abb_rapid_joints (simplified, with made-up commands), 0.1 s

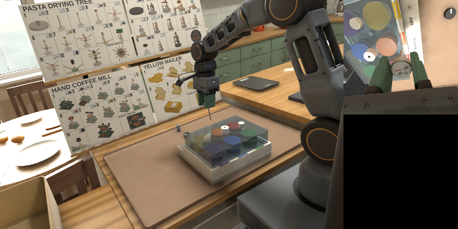R joints -7 16 102 5 63 -83, 485 64 207, -3 7 -100, 100 -4 -3, 33. Torso joints 506. Base. Camera -220 528 552, 83 -38 -41, -46 -88 -13
MoveAbsJ [-6.8,15.8,102.3,4.7,63.3,-83.1], v10, fine, tool0;
g_MoveTo 32.8;
Set_torso [506.3];
Set_base [0.0,0.0,0.0];

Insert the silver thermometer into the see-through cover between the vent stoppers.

MoveAbsJ [-6.4,13.2,105.0,5.4,64.0,-92.8], v150, fine, tool0;
g_MoveTo 27.0;
